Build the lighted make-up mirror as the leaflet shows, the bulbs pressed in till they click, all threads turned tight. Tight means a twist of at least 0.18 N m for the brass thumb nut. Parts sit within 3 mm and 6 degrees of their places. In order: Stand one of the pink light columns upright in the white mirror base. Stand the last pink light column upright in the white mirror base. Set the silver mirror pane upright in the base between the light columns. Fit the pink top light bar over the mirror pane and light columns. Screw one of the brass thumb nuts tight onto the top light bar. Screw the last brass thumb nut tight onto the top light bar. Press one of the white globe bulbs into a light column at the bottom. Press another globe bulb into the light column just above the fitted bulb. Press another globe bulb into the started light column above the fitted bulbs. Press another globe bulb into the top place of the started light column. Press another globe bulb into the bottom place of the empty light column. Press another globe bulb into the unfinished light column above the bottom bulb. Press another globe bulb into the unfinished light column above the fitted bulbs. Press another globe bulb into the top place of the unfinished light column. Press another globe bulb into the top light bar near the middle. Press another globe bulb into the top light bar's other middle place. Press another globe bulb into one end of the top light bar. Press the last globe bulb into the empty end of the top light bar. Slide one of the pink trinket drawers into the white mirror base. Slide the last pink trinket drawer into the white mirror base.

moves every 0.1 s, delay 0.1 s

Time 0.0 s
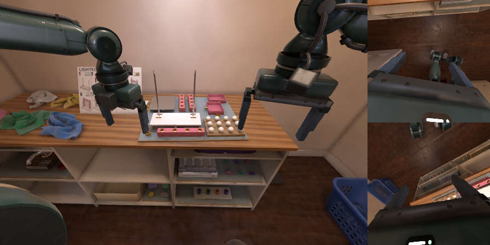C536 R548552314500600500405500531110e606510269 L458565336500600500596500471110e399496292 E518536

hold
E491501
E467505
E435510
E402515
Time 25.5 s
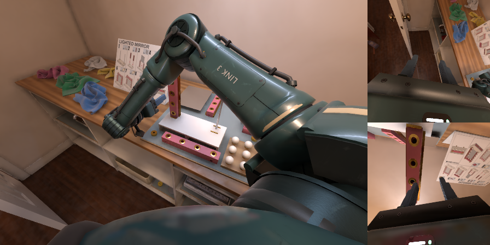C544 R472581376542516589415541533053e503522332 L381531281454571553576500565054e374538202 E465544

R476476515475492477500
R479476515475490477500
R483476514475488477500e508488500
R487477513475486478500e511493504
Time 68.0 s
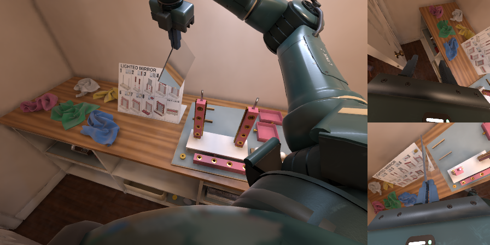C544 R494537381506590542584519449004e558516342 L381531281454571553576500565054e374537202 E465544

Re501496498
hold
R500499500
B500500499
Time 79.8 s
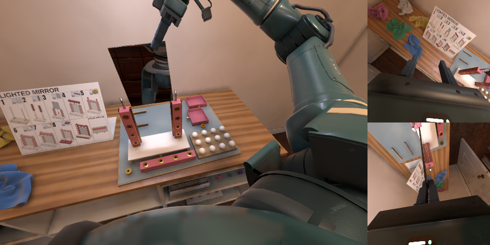C544 R478533365449586493513500401004e566523341 L381531281454571553576500565054e374537202 E465544

R499492488499515496500
R499493490499512498500
R499496494500507499500
hold
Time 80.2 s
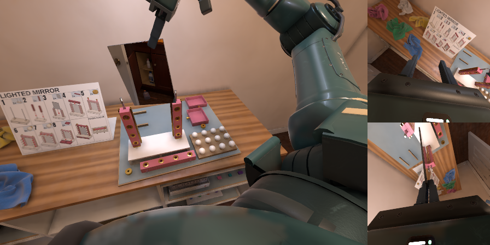C544 R477531360454589503492500400004e567518340 L381531281454571553576500565054e374537202 E465544

hold
hold
hold
R500505500500500502500
R499511500501500504500
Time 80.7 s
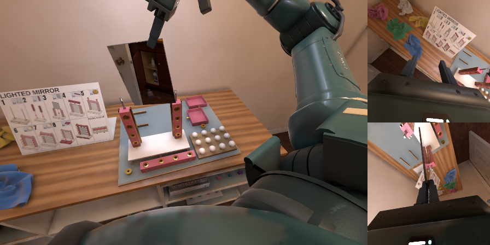C544 R477531360454589504492500400004e566518340 L381531281454571553576500565054e374537202 E465544

R499510499
R498505498
R495502498
R494500498
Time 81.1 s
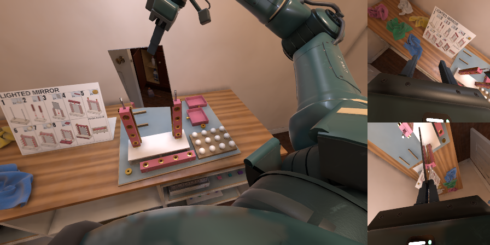C544 R477535359451587505491501400004e568520340 L381531281454571553576500565054e374537202 E465544

R495499497
R497499496500499501500
R497499496501497502500
R497499497502494502500
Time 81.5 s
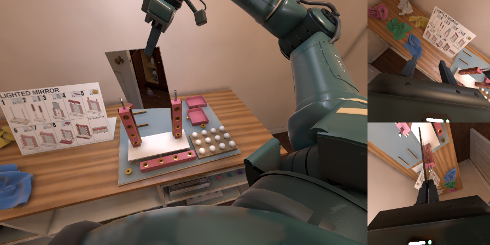C544 R475535358452588504492501400004e567520340 L381531281454571553576500565054e374537202 E465544

R499499499504489501500
R499500501505485502500
R502501503506484504500
R504502503506485505500
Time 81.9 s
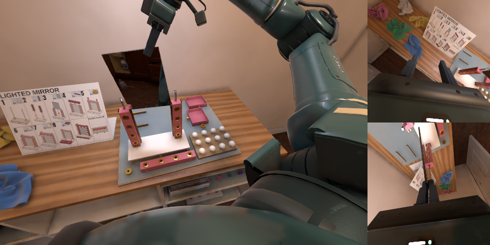C544 R474535358451587503504506400004e567521341 L381531281454571553576500565054e374537202 E465544

R506504502506486506500
R508505501507488507500
R509505501504493508500
R508505501500498507500
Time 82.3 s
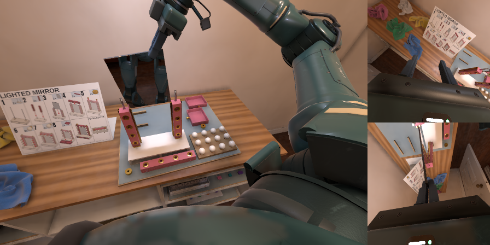C544 R477538359445584500527518405004e572525340 L381531281454571553576500565054e374537202 E465544

hold
R501500499
hold
hold
